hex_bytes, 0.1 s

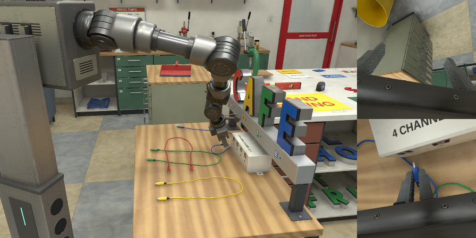R 212 590 1155, 32 91 27, 13 24 -96, 10. L -532 361 1598, 27 89 37, -81 0 59, 110. Base. Camera 637, 0 38 93, 100 0 0

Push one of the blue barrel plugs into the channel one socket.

8197FF80D7FB80280FFFF800800800800800800000800800800
